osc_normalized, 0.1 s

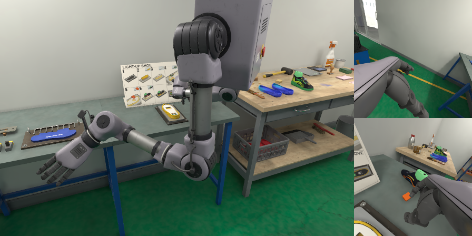R 373 -539 930, 26 -20 -94, -54 -84 3, 25, tips 15 19 124, 23 74 125, 5 44 74, -11 40 66, -27 38 59. L 452 395 1065, 72 2 -69, 7 -100 4, 96, tips 15 12 123, 26 -105 124, 5 -106 125, -16 -106 122, -40 -102 103. Base. Camera -172 797 1571, 37 -80 -47, -90 -43 1

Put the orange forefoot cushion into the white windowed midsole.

[-0.019, -0.051, -0.012, 0.016, -0.008, -0.164, 0.48, 0.000, 0.000, 0.000, 0.000, 0.000, 0.000, 0.000, 0.000, 0.000, 0.000, 0.000, 0.000, 0.000, 0.000, 0.000, 0.000, 0.000, 0.000, 0.000, 0.000, 0.000, -1.00, 0.000, 0.000, 0.000, 0.000, 0.000, 0.000, 0.000, 0.000, 0.000, 0.000, 0.000, 0.000, 0.000, 0.000, 0.000, 0.000, 0.000, 0.000]
